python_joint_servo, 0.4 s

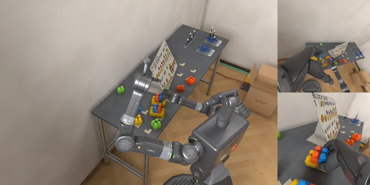R joints 34 19 -39 91 -9 -79 97, 596 -169 77, 45 23 -86, 61 -79 11, 50, tips 14 15 124, 21 80 125, 4 81 125, -13 74 121, -28 76 109. L joints 110 46 -40 96 101 -103 101, 374 163 637, 0 -82 -58, -93 -21 30, 96, tips 15 12 123, 21 -106 124, 4 -106 125, -13 -107 122, -28 -104 102. Torso joints 378. Base. Camera -334 830 1540, 53 -44 -72, -64 -77 0
right.servo_j([0.588, 0.325, -0.677, 1.596, -0.153, -1.380, 1.699])
right.gripper.move(0.050)
right.move_thumb(0.014, 0.015, 0.124)
right.move_index(0.021, 0.080, 0.125)
right.move_middle(0.004, 0.081, 0.125)
right.move_ring(-0.013, 0.074, 0.121)
right.move_little(-0.028, 0.076, 0.109)
left.servo_j([1.927, 0.798, -0.692, 1.671, 1.765, -1.799, 1.755])
left.gripper.move(0.096)
left.move_thumb(0.015, 0.012, 0.123)
left.move_index(0.021, -0.106, 0.124)
left.move_middle(0.004, -0.106, 0.125)
left.move_ring(-0.013, -0.107, 0.122)
left.move_little(-0.028, -0.104, 0.102)
torso.move(0.378)
base.move(0.000, 0.000, 0.000)

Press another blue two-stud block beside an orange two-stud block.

right.servo_j([0.587, 0.324, -0.676, 1.592, -0.154, -1.375, 1.699])
right.gripper.move(0.048)
right.move_thumb(0.015, 0.015, 0.124)
